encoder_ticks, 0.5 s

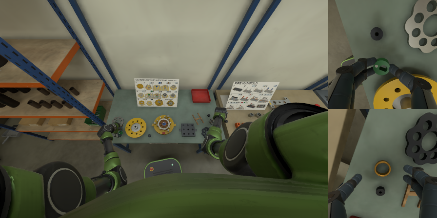R joints 42 11 64 -24 -42 -140, 427 -568 871, -1 2 -100, -37 93 2, 87, tips 0 -53 145, 12 52 147, -12 52 147. L joints 21 -2 79 35 -53 120, 471 315 868, -2 0 -100, 91 -42 -2, 23, tips 0 21 144, 12 -20 146, -12 -20 146. Torso joints 839. Base. Head -11 60. Camera 99 -13 1828, 49 -9 -87, -19 -98 0
2523,2174,2779,1770,1566,458,87,0,-53,145,12,52,147,-12,52,147,2284,2027,2949,2441,1443,3409,23,0,21,144,12,-20,146,-12,-20,146,839,0,0,2048,1927,2732

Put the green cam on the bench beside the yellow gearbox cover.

2523,2173,2780,1770,1566,458,88,0,-52,145,12,52,147,-12,52,147,2294,2052,2856,2469,1501,3359,26,0,23,144,12,-22,146,-12,-22,147,839,0,0,2048,1927,2732
